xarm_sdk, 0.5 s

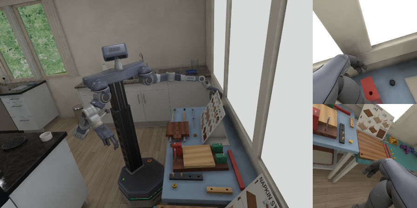R 413 -360 242, 0 0 -100, 98 17 0, 71, tips 15 3 124, 24 90 125, 7 89 125, -10 40 66, -21 39 60. L 447 729 127, 27 -22 -94, -64 -76 0, 78, tips 15 0 125, 24 -93 126, 6 -93 126, -10 -40 66, -21 -39 60. Base. Camera 1286 -651 887, -71 55 -43, 66 74 -13
right.set_servo_cartesian([413.4, -359.6, 242.4, 180.0, 0.1, 100.0])
right.set_gripper_position(633)
right.move_thumb(15.2, 3.3, 124.3)
right.move_index(23.6, 90.0, 125.4)
right.move_middle(6.5, 89.5, 125.2)
right.move_ring(-10.1, 40.3, 66.0)
right.move_little(-21.4, 38.8, 59.6)
left.set_servo_cartesian([447.3, 729.1, 126.8, -179.8, -20.2, -40.2])
left.set_gripper_position(687)
left.move_thumb(14.7, -0.3, 124.6)
left.move_index(24.0, -92.7, 125.7)
left.move_middle(6.0, -92.9, 125.6)
left.move_ring(-9.7, -39.9, 66.2)
left.move_little(-21.1, -38.8, 59.8)
base.move(0.0, 0.0, 0.0)

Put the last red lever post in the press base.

right.set_servo_cartesian([413.4, -359.4, 242.5, 180.0, 0.1, 100.0])
right.set_gripper_position(636)
right.move_thumb(15.3, 3.3, 124.3)
right.move_index(23.6, 90.2, 125.4)
right.move_ring(-10.1, 40.3, 66.2)
right.move_little(-21.0, 38.8, 59.6)
left.set_servo_cartesian([446.4, 730.3, 116.5, -179.7, -20.2, -40.2])
left.set_gripper_position(692)
left.move_thumb(14.6, 0.2, 124.5)
left.move_index(24.0, -92.9, 125.7)
left.move_middle(6.0, -93.1, 125.6)
left.move_ring(-9.8, -39.9, 65.9)
left.move_little(-20.8, -38.7, 59.9)
